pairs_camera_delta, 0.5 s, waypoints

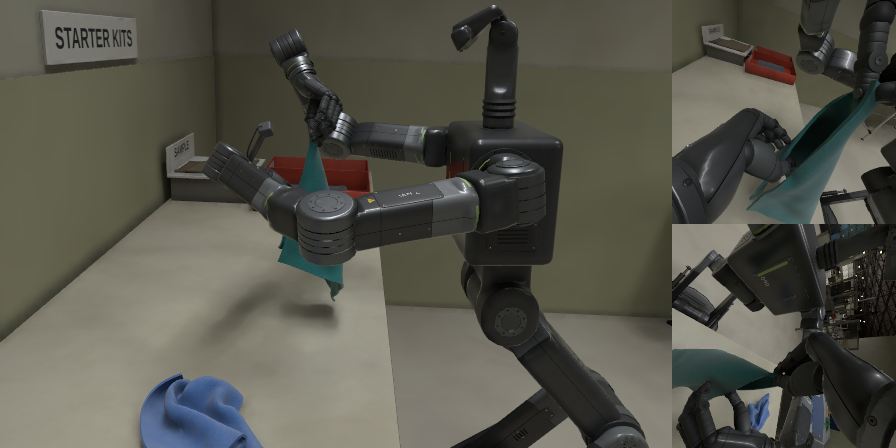R -38 -177 1276, -19 96 -19, 94 13 -31, 0, tips 16 39 125, 22 50 126, 4 46 124, -12 47 122, -28 49 109. L -81 -51 1330, 76 53 38, 26 29 -92, 21, tips 15 -29 124, 21 -65 126, 4 -65 126, -12 -66 121, -27 -68 109. Base. Camera 602, 4 -96 -29

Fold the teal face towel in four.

R: position x=+0 y=+0 z=+0 thumb thumb_x=+0 thumb_y=+13 thumb_z=-4 index index_x=-2 index_y=-10 index_z=-3 middle middle_x=+0 middle_y=-2 middle_z=-1 ring ring_x=+0 ring_y=+1 ring_z=+0 little little_x=+0 little_y=+1 little_z=+0 | L: position x=-11 y=+42 z=+9 rotation rx=+0.9 ry=+0.8 rz=-2.7 grip=+1 thumb thumb_x=+0 thumb_y=-1 thumb_z=+0 index index_x=+0 index_y=-1 index_z=+0 middle middle_x=+0 middle_y=+0 middle_z=+0 ring ring_x=+0 ring_y=+0 ring_z=+0 little little_x=+0 little_y=+0 little_z=+0 | base forward=+0 left=+0 turn_left=+0.0
